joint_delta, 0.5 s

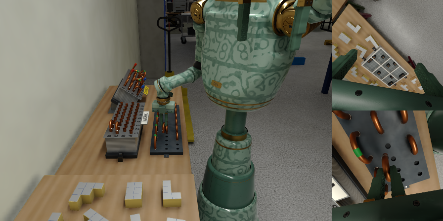R joints -16 13 -8 108 45 -109 0, 249 -255 97, 0 0 -100, -73 68 0, 12. L joints -21 131 26 88 163 -109 51, 413 413 636, 0 0 -100, -1 100 0, 110. Torso joints 572. Base. Camera 848 739 727, -47 -77 -43, -85 53 -2

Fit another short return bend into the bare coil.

R626388612514569247718488 B500500500
